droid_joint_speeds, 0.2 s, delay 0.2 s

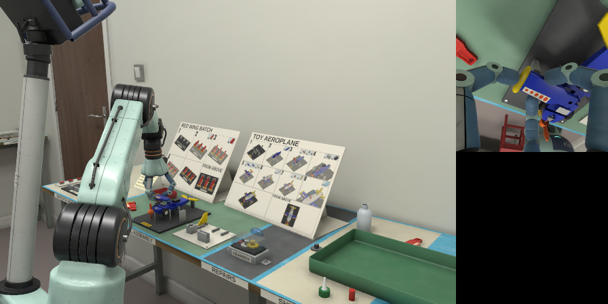R joints -44 38 69 -10 64 139, 431 422 59, 3 0 -100, -2 -100 0, 34, tips 0 -25 132, 22 13 132, -22 12 132. Torso joints 149. Base. Camera -395 -713 518, 71 67 -21, 68 -73 -2

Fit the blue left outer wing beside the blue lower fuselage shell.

[0.02, -0.04, 0.10, 0.04, -0.12, -0.02, 0.86, 0.000, 0.000, 0.000, 0.000, 0.000, 0.000, 0.000, 0.000, 0.000, 0.000, 0.000, 0.000, 0.00]
